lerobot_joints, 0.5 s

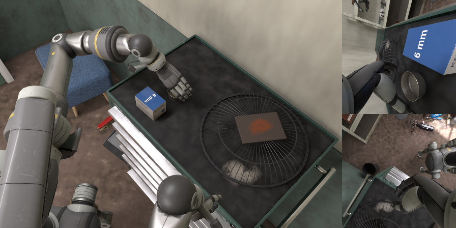R joints 142 29 -80 100 -83 88 39, 679 -1 171, 71 50 -50, -41 -29 -86, 12, tips 13 27 104, 20 51 105, 5 52 105, -9 34 56, -18 33 50. L joints 138 101 -88 121 95 -64 -46, 567 431 58, 38 36 -86, -57 81 8, 81, tips 13 20 98, 18 -99 99, 3 -100 99, -10 -100 96, -24 -96 80. Torso joints 130. Camera 587 -227 875, -3 55 -83, 100 6 0
{"right_j1.pos": 141.9, "right_j2.pos": 28.5, "right_j3.pos": -80.2, "right_j4.pos": 100.0, "right_j5.pos": -82.8, "right_j6.pos": 87.9, "right_j7.pos": 39.1, "right_grip.pos": 15, "right_thumb_x.pos": 12.6, "right_thumb_y.pos": 27.1, "right_thumb_z.pos": 104.3, "right_index_x.pos": 20.2, "right_index_y.pos": 51.5, "right_index_z.pos": 104.9, "right_middle_x.pos": 5.3, "right_middle_y.pos": 51.6, "right_middle_z.pos": 105.0, "right_ring_x.pos": -8.6, "right_ring_y.pos": 33.7, "right_ring_z.pos": 55.7, "right_little_x.pos": -18.2, "right_little_y.pos": 33.1, "right_little_z.pos": 50.0, "left_j1.pos": 137.6, "left_j2.pos": 101.4, "left_j3.pos": -87.8, "left_j4.pos": 120.8, "left_j5.pos": 94.6, "left_j6.pos": -64.2, "left_j7.pos": -46.0, "left_grip.pos": 100, "left_thumb_x.pos": 12.8, "left_thumb_y.pos": 19.9, "left_thumb_z.pos": 98.4, "left_index_x.pos": 17.8, "left_index_y.pos": -99.2, "left_index_z.pos": 98.6, "left_middle_x.pos": 3.2, "left_middle_y.pos": -100.1, "left_middle_z.pos": 99.2, "left_ring_x.pos": -10.2, "left_ring_y.pos": -99.9, "left_ring_z.pos": 96.4, "left_little_x.pos": -23.9, "left_little_y.pos": -96.0, "left_little_z.pos": 79.7, "t1.pos": 130.1}

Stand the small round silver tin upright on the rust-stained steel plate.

{"right_j1.pos": 141.9, "right_j2.pos": 28.6, "right_j3.pos": -80.2, "right_j4.pos": 100.0, "right_j5.pos": -82.9, "right_j6.pos": 87.8, "right_j7.pos": 39.1, "right_grip.pos": 15, "right_thumb_x.pos": 12.6, "right_thumb_y.pos": 27.2, "right_thumb_z.pos": 103.9, "right_index_x.pos": 20.2, "right_index_y.pos": 51.7, "right_index_z.pos": 104.6, "right_middle_x.pos": 6.1, "right_middle_y.pos": 50.9, "right_middle_z.pos": 104.6, "right_ring_x.pos": -8.7, "right_ring_y.pos": 33.8, "right_ring_z.pos": 55.2, "right_little_x.pos": -17.9, "right_little_y.pos": 32.7, "right_little_z.pos": 49.7, "left_j1.pos": 137.2, "left_j2.pos": 102.6, "left_j3.pos": -94.2, "left_j4.pos": 121.1, "left_j5.pos": 91.9, "left_j6.pos": -58.5, "left_j7.pos": -48.0, "left_grip.pos": 99, "left_thumb_x.pos": 12.8, "left_thumb_y.pos": 18.1, "left_thumb_z.pos": 99.0, "left_index_x.pos": 17.8, "left_index_y.pos": -95.8, "left_index_z.pos": 100.7, "left_middle_x.pos": 3.2, "left_middle_y.pos": -97.1, "left_middle_z.pos": 101.0, "left_ring_x.pos": -10.2, "left_ring_y.pos": -96.7, "left_ring_z.pos": 98.6, "left_little_x.pos": -23.6, "left_little_y.pos": -94.3, "left_little_z.pos": 81.8, "t1.pos": 130.4}
